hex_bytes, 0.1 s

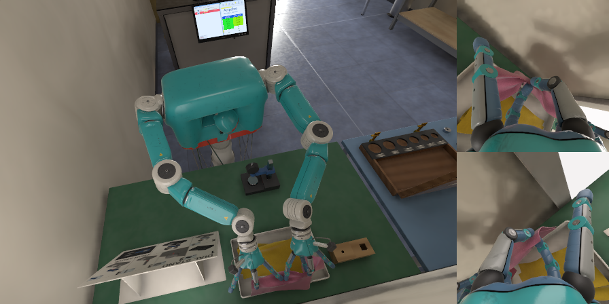R 33 819 56, 15 64 -75, -12 77 63, 0, tips 0 -6 121, 83 0 119, 0 6 117, -83 0 119. L 205 817 90, 15 65 -75, 13 -76 -63, 0, tips 0 4 121, 83 0 119, 0 -9 119, -76 0 122. Base. Camera 980, -6 81 58, 100 7 0

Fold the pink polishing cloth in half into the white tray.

80389584C7D0804812FFF8008008008008008008008008008008008008007668488317FD814FFF800800800800800800800800800800800800800800800
